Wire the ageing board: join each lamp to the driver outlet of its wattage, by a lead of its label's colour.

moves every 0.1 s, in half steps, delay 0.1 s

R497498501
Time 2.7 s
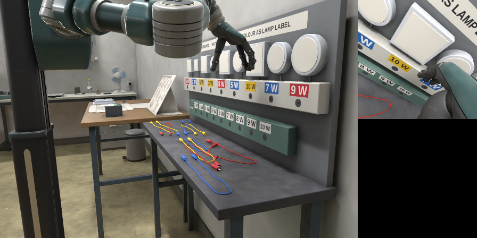C510 R542497464500600500597500524096t515488623i521606624m504606625r487607622l472604602e500478382

Rm500498500
Ri498500500m500481499r500489501l500498501
Ri496500500m500456485r500458494l502476507
Ri495500500m502445462r502437467l506446496
R496500503m502459456r503449447l507439468
Ri498500500m502482469r502477457l505461455
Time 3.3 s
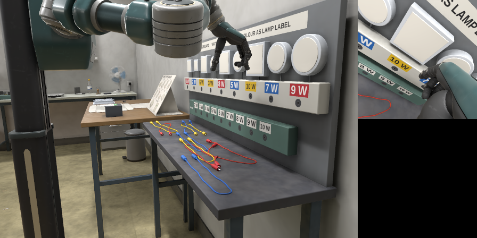C510 R542497463500600500597501524076t515488623i517605624m505553599r488550603l476563606e500478382

Rl501489465
Rm500499494r500500496l500500486
Ri500499500m500500495r500501495l500501493
Rt500506501i500494501
R497502501t500511501i500489501
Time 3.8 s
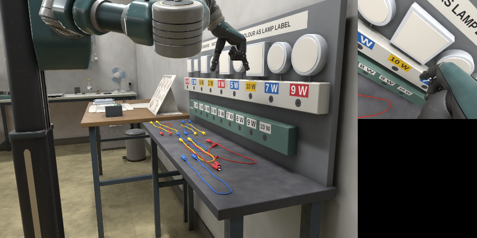C510 R542497464500600500597501524071t515488623i516604624m506543575r490540568l478538561e500478382

Rt500512501i500486498
Rt500511499i499486492
Rt500511494i500486485
Rt500512485i501489485
Rt500511484i501490491
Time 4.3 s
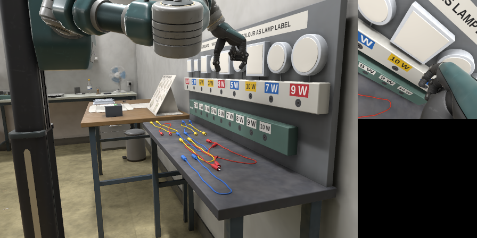C510 R542497463499600500597501524040t515507621i515580614m506543574r490540566l478539559e500478382

Rt500509488i501490497
Rt501511495i501489500
R495498504t502510498i501495500
Rt501509500i500498500
Rt500503498i501494497m500500499r500500499l501500499
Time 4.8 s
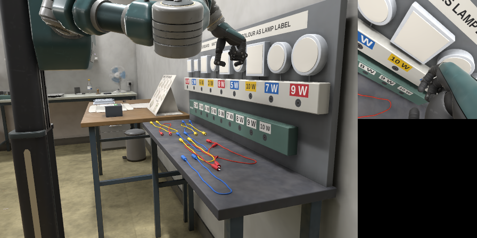C510 R542497464499600500597501524016t517524607i517567608m506543574r490540566l478539559e500478382

Rt499496500i500497500m500500501r500499500l501500500
Rt501500500m500500501r500499500
Rt501502501r500500501
Rt501504500r500501500
R496502503502500501500t500504499i501496498m500500499
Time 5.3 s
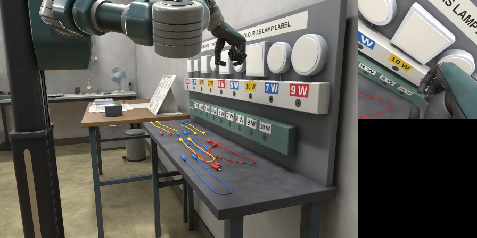C510 R542497464500600500597501524012t517527607i517565608m506543574r490540566l479539559e500478382

R491512504506502506500t500502500i500500499m500501500
R485524508516504513500i500501500e486510483
R477534513525506520500m500500501e479514475
R468544517533510527500e473520470
R462550520541516534500e465524463
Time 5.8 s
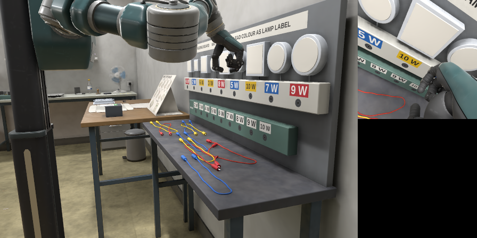C510 R539502466490599511597507522010t517529607i518565608m506544574r490540566l479539559e498480379

R455550521550522543500e456526456
R451544519557528551500e450518450
R450536516559536559500e444516447
R455526512562546566500e440514447
R464516503564554571500e435508447
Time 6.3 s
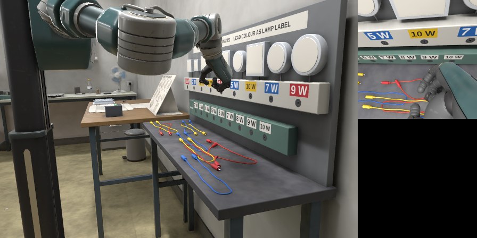C510 R525514473460566563589546509010t517529607i518565608m506543575r490540566l479539559e486485368

R480506491564562575500e433500448
R499500477560568578500e435488449
R516500461557572579500e437480452
R529504445556576578500e440472456
R541512429551578573500
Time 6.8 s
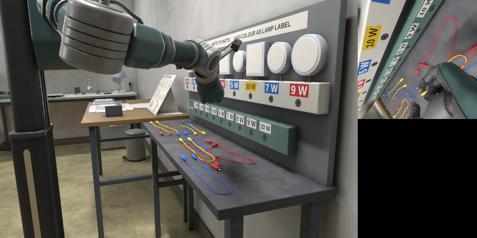C510 R525513468492496600540591507010t518529607i518565608m506543575r490540566l479539559e469484354

R546520416547578569500
R543526407541576563500
R539532403536572556500
R532534406532568547500
R525532411526560539500
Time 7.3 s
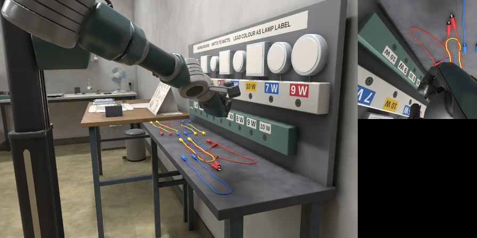C510 R540519442566478572496594533010t518529607i518565608m506543575r490540566l479539559e457474346

R515528422520550531500
R509524437515540522500
R506516455510530515500
R502508476504518509500
R499502493
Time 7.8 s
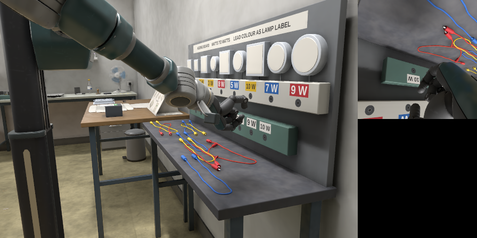C510 R544526422592488538491587549010t518529607i518565608m506543575r490540566l479539559e454467344

R499500502500502500500
hold
hold
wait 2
R499496506
R498496508
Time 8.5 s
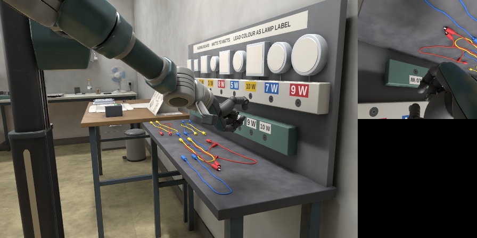C510 R544527422593488536491586550010t518529607i518565608m506543575r490540566l479539559e454466343

hold
R500498504
hold
hold
R502496505504502500500
R508490507512510502500
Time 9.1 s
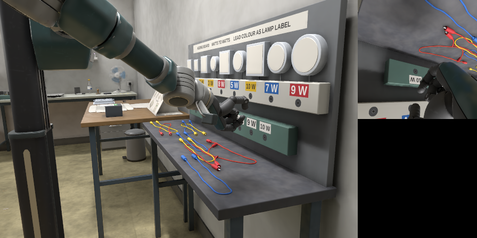C510 R544526422593488536491586550010t518529607i518565608m506543575r490540566l479539559e454467344

R514484508524522506500
R523478508538534509500
R527476505551544511500
R526476498562554515500
R519484490573562521500
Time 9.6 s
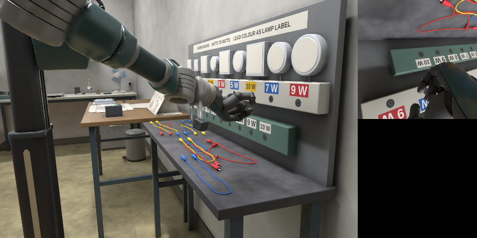C510 R550522422599488510501569572010t518529607i518565608m506543575r490540566l479539559e455473345

R511494483582570526500
R500508479586574530500
R485522478588576534500
R468534480586576535500e487572527
R453540486581576535500e486572531
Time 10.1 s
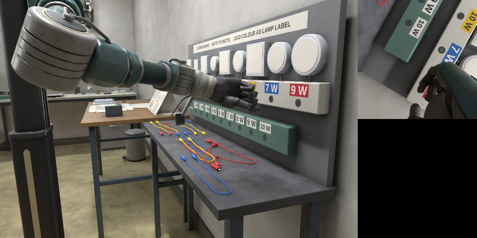C510 R550526414578537449553506585010t518529607i518565608m506543575r490540566l479539559e455489350

R442544494574572535500e487564532
R438542501565568535500e488556530
R435538506556562535500e488548530
R438532510545552531500e488540526
R446524512534542525500e489532521
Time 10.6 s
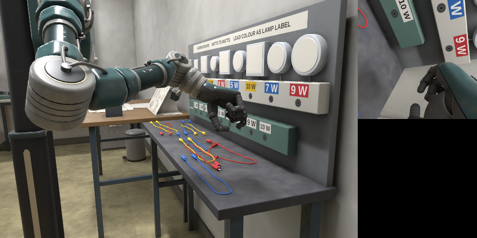C510 R533539413524586455594491534010t517529607i518565608m506543575r490540566l479539559e451506358

R458516511524532520500
R471508507514520512500
R486504504506508506500
R495500502
hold
